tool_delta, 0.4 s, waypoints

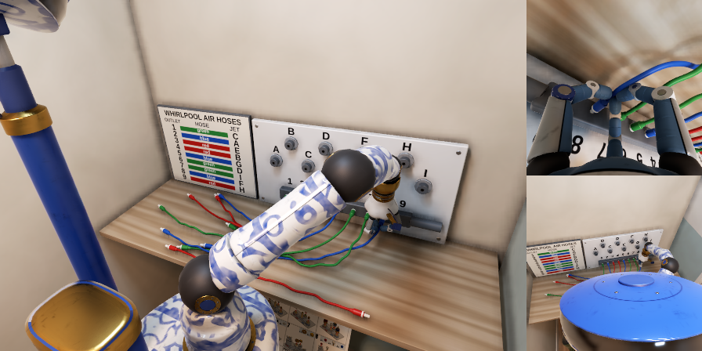R 302 708 845, 5 98 20, -94 -2 34, 4, tips 0 -12 133, 7 8 133, -6 5 132. Base. Camera 1655, -4 50 86, 100 7 0

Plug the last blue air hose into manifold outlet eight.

R495499500500500500496t500510494i491491492m509493492 B500500500
